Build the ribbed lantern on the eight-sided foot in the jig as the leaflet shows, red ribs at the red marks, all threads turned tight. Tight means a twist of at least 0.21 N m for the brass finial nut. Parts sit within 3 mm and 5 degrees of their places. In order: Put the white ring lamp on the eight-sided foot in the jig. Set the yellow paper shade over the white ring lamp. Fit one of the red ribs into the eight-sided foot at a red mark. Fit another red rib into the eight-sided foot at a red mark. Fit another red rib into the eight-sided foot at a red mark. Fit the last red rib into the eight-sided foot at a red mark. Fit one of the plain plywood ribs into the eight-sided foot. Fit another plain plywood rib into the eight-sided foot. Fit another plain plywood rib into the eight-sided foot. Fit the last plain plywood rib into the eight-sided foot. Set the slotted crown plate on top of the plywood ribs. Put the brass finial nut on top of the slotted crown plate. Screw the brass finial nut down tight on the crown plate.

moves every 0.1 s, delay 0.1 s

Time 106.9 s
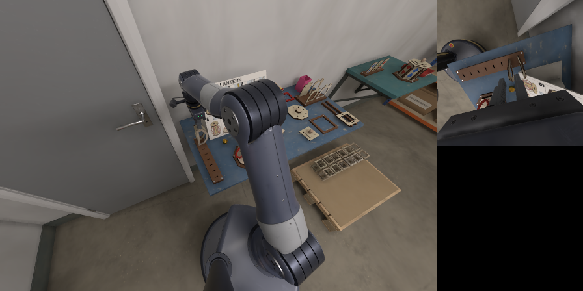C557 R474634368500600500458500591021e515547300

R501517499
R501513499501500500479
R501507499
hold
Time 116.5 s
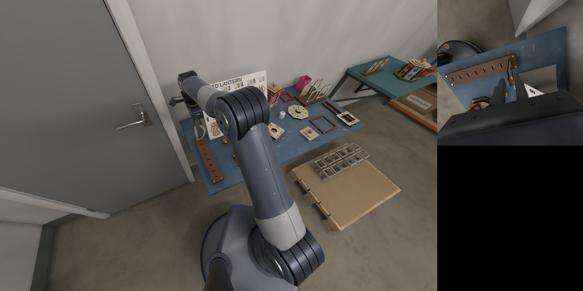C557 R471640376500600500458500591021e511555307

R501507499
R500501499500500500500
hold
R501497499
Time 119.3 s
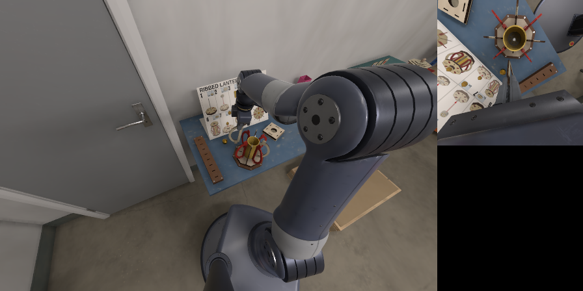C557 R524626358498600505493505400004e539530281

R512523494496523499500
R504521497
R501512499500502500500
hold
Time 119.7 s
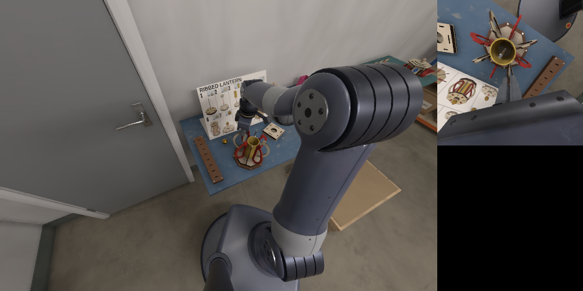C557 R528635357500600500466500406004e540532285

R501500499
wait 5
R501500499
R503501499
R504503498
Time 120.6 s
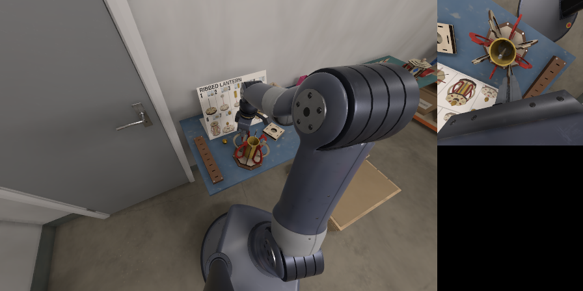C557 R528636357500600500466500406004e539532286

R504504498
R502504499
R501505499
R501505499
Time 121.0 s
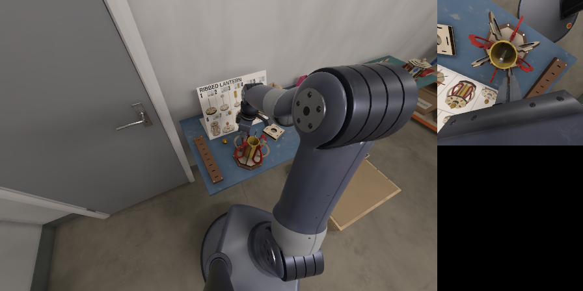C557 R529638356500600500466500406004e540533287

R501505499
R500505499
R500506499
R501506499
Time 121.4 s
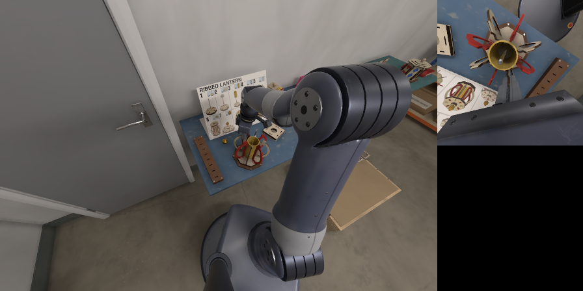C557 R529640356500600500466500406004e540533288

R501505499
R501504499
R500503499
hold
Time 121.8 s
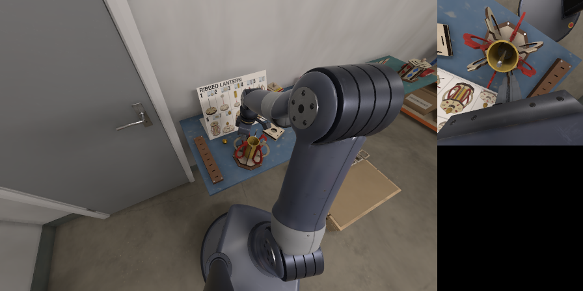C557 R529643356500600500466500406004e539534289

hold
R501500499500500500512
hold
hold
hold
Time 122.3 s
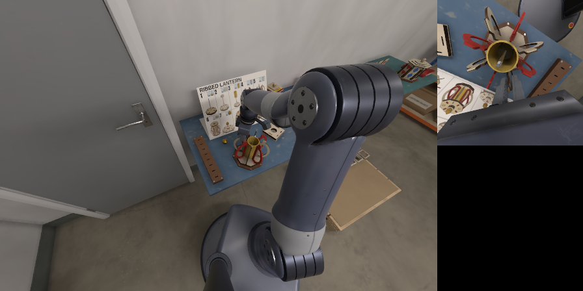C557 R529643356500600500466500406016e539534289

R500498499
R500491499
R500481499501499500500
R501466498502493501500
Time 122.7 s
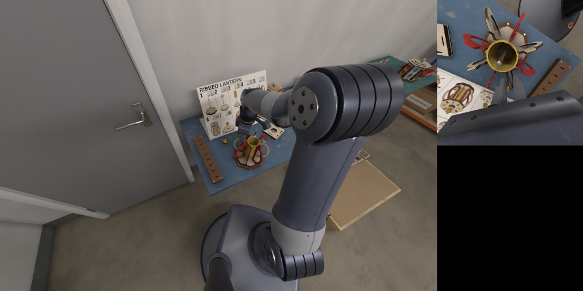C557 R529642356500600500466500406016e539534288

R502457495504485501500
R502462491508473500500
R502473488511462498500
R503483487513456496500
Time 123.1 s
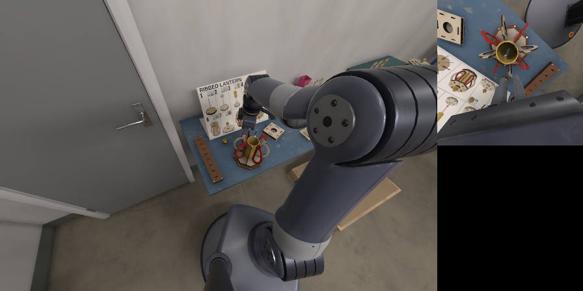C557 R529626354499600507488507401016e541528276

R503490487514456495500
R503494487513458493500
R502496488512463492500
R501498492509472493500
